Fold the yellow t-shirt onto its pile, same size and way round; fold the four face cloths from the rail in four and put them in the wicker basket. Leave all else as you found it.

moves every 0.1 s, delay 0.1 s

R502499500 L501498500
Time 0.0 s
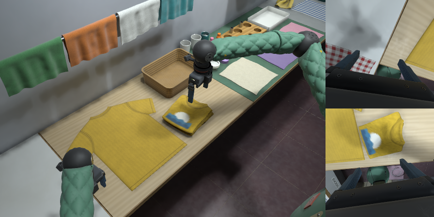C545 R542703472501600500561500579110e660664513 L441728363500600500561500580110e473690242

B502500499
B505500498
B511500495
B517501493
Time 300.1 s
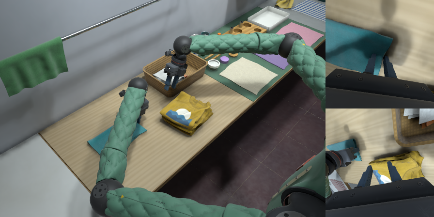C545 R511721500476594476566535567043e651673525 L471754473490599490569514571018e462709353

L498501496497500502494
L498501496497500503500
L499501497496500504494e503494511
L498500496494500506494e501484515
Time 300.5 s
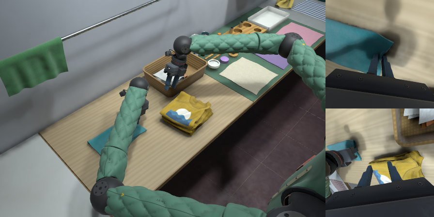C545 R512721500476594476566535567043e651673525 L470754472486598486568519570006e462708354

L498500496492500508500e501477519
L498500496494500506500e502484516
hold
L499500498500500500490
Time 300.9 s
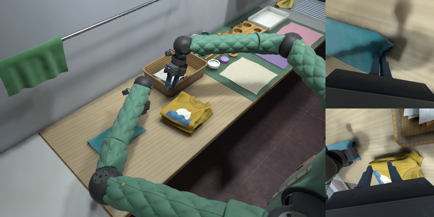C545 R512721501476594475566535567043e651673525 L469754471478595478566531568006e462700358

L499500498500500500500
hold
hold
hold
L499499498e501497503
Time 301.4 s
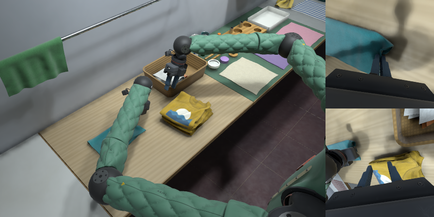C545 R511721500476594476566535567043e651673525 L469754471478595478566531568005e462700358

L499496497501500499500e499493502
L497491495503500498500e495486498
L495487493504500497500e494489493
L493482492504500496500e494493489
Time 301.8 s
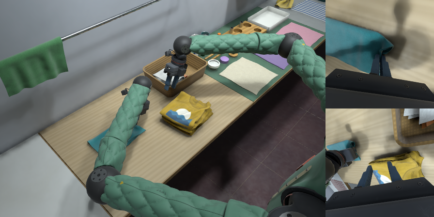C545 R511721501476594475566535567043e651673525 L469753471479596479567529568004e460696356

L493482490504500495500
L492481490505500495500
L491482489506500495500
L490482489506500494500
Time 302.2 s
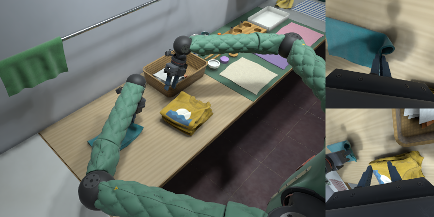C545 R511721500476594476566535567043e651673525 L466746467485598485568521570004e456693349

L489483488506500494500
L491484488506500493500
L489484487507500493500
L489485488507500493500
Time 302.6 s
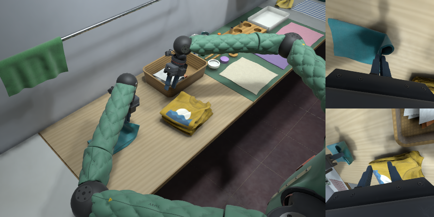C545 R511721500476594476566535567043e651673525 L461740463494600494570509571004e453693340

L489486488507500494500
L489486487507500493500
L489487487506500493500
L488489486506500493500
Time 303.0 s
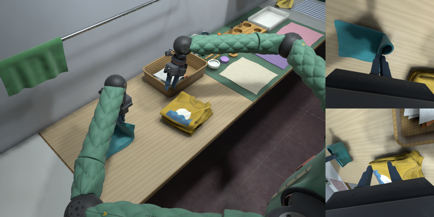C545 R511721500476594476566535567043e651673525 L457734458503600504570495571004e451693330

L487490486507500493500e498504481
L486493485508500493500e498505479
L487495486509500492500e500511480
L488502486508500492500e503521482
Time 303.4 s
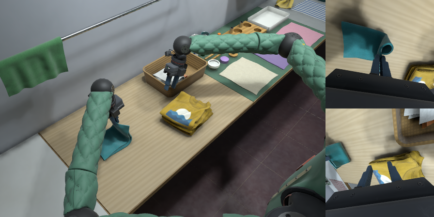C545 R511721500476594476566535567043e651673525 L451730453512598513569482570004e449694320

L488505486508500492500
L488508487508500492500
L488508487508500492500
L489510487507500493500
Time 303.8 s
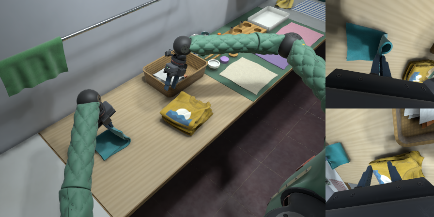C545 R511721500476594476566534567043e651673525 L446732447523594524566466567004e450701310

L490511488507500493500
L489511488507500493500
L489510488507500493500
L489510488507500494500
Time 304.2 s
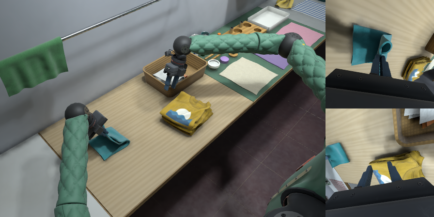C545 R511721500476594476566534567043e651673525 L441737442533588533562453563004e451706301

L489510488506500494500
L490511488506500495500
L490512488505500495500
L490513489505499495500
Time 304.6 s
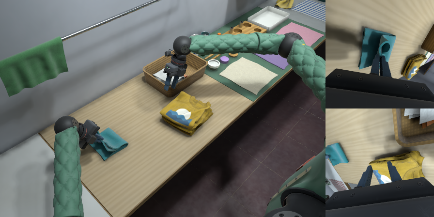C545 R511721500476594476566534567043e651673525 L436742437540582541558443558004e453710295

L490513490505500495500
L492511490505500495500
L494510492505500496500
L496506494503500497500
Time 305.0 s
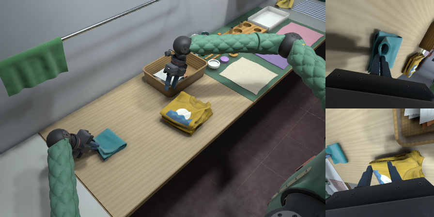C545 R511721500476594476566534567043e651673525 L432748433546576546553435554004e455715290

L498504496502500498500
hold
hold
hold
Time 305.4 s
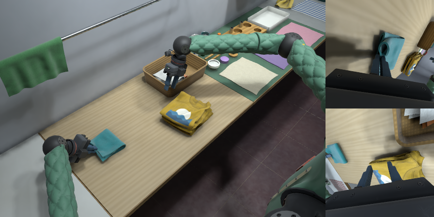C545 R511721500476594476566534567043e651673525 L430751431548573549551431552004e456717288

L501499500
hold
L502499501
hold
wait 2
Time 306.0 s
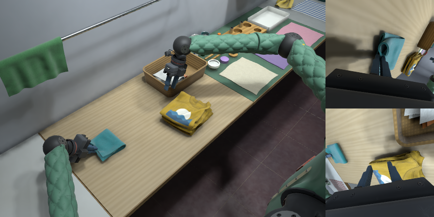C545 R511721500476594476566534567043e651673525 L430751431548573549551432552004e456717289

hold
L501497500500500500510
L502496500499500500512
hold
hold
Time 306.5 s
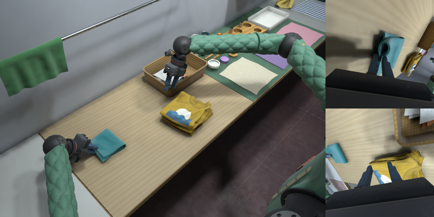C545 R511721500476594476566534567043e651673525 L430750431548573548551432553016e456716289

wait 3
R501498499 L501497500
R498498498 L499497498
R495499495 L496497496
R489499490 L492496491e498496503
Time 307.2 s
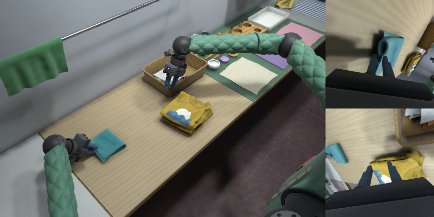C545 R510720500476594476566534567043e651673525 L430750431548573548551432553016e456716289

R483499485501500499500 L489494488
R478499481 L489492487500500501500
R475500478501499499500 L491492488500501502500
R475501479e464500493 L494491490498502502500
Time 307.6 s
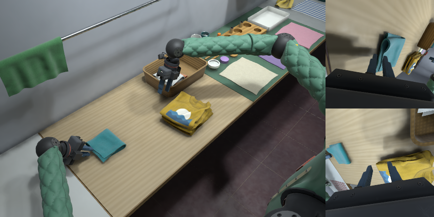C545 R502721493477594476566533567043e643673524 L425748426547574548551432553016e455714286

R474502478501500500503 L496491492497503503503
R475502479 L498492494497503504500
R475504479501500499500 L498491494497503504504
R475505480501500499500 L498490494497503503500
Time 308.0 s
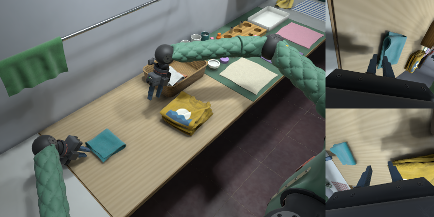C545 R491722484478595477566532568046e630673521 L423746423546577544556437553020e454711285

R474506478 L499490494497504503500
R475507479501500500500e465505487 L500490494497504504500
R475508479501500499500e465503486 L500488495497503504503
R476508479 L500488495497503504500
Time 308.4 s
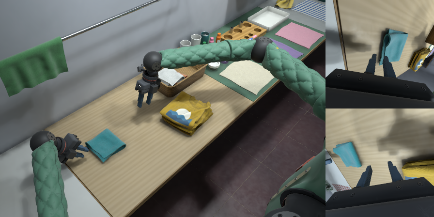C545 R480726475479595479567530568046e617674517 L422742421544581538562442552023e453708286

R476509479501500500500 L500489495496504504500
R476510480502500500500 L500487496496506505500
R478510481502500499500 L500486496496507507503
R480510483 L500486495496509509500
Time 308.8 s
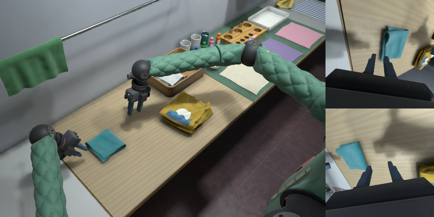C545 R470730467481596480567527569046e605675511 L421738419541586531569448551026e452705287

R481510483501500499500e469505482 L500485495495511511500
R482511484 L500485495495511511500
R482511484502500499500 L500484495495511511504
R483513485 L500483494495512511500
